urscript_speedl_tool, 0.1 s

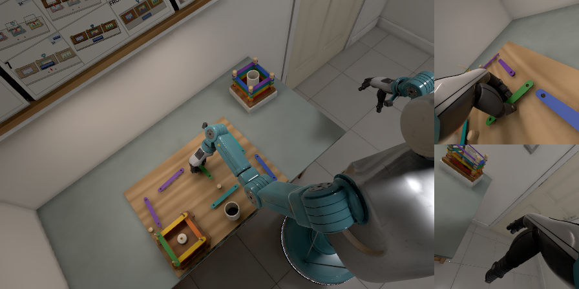R 514 901 611, 0 100 0, -31 0 95, 96, tips 15 -12 123, 21 106 124, 4 106 125. L -201 1043 410, -3 100 -2, 78 4 63, 15, tips 15 -32 124, 21 -63 126, 4 -62 125. Base. Camera 1070, -11 89 44, 99 12 0

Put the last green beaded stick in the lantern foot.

speedl(in_tool([0.000, 0.000, 0.000, 0.00, 0.00, 0.00]), a=5) # right
rq_move(0) # right
set_thumb([0.000, 0.000, 0.000]) # right
set_index([0.000, 0.000, 0.000]) # right
set_middle([0.000, 0.000, 0.000]) # right
speedl(in_tool([-0.056, -0.056, -0.073, 0.00, 0.00, 0.00]), a=5) # left
rq_move(254) # left
set_thumb([0.000, 0.000, 0.000]) # left
set_index([0.000, 0.000, 0.000]) # left
set_middle([0.000, 0.000, 0.000]) # left
set_base([0.000, 0.000, 0.00])
